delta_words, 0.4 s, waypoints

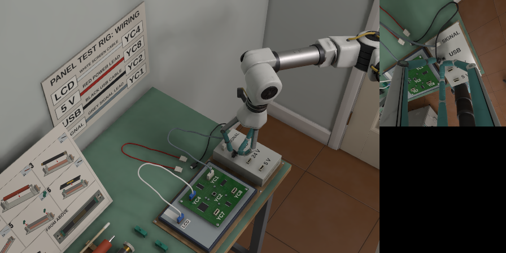R 154 1350 1007, -14 99 -1, 98 14 -12, 12, tips 0 -27 199, 5 3 199, -5 1 198. Base. Camera 1437, 0 78 63, 100 0 0

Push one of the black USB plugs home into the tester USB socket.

R left 4 down 13 away 1 tipaway 0 close 2t500500500i497499499m502501500 B500500500
